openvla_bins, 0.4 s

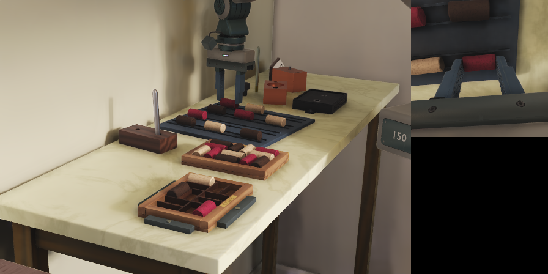R 59 -99 1626, -2 95 30, -83 -18 53, 43. Base. Camera 1248, 2 -95 -30

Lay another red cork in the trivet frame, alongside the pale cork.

126 111 104 128 126 127 85 128 128 128
